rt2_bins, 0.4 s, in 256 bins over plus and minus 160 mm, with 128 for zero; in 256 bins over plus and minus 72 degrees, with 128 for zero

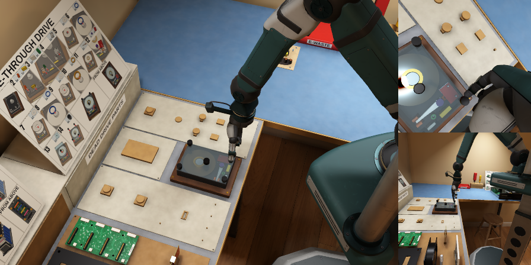R 352 283 87, -53 29 -80, 71 -38 -60, 49, tips 15 4 124, 15 92 125, 7 44 74. Base. Camera -340 606 1145, 59 -19 -79, -31 -95 0

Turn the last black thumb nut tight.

0 140 135 128 128 127 41 165 128 128 128 128 128 128 128 128 128 128 128 128
